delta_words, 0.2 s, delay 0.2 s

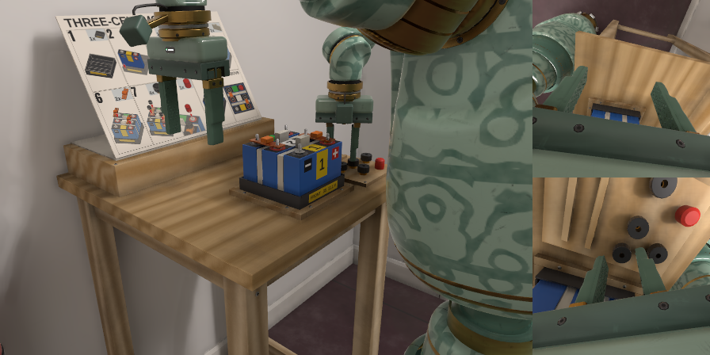R 152 289 865, 0 100 0, 99 0 -14, 35. L -103 152 576, 1 100 -1, -74 1 67, 80. Base. Camera 336, -1 36 93, 100 2 0

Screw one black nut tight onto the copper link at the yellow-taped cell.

R right 1 down 16 tipleft 1 close 35 L right 0 B500500500
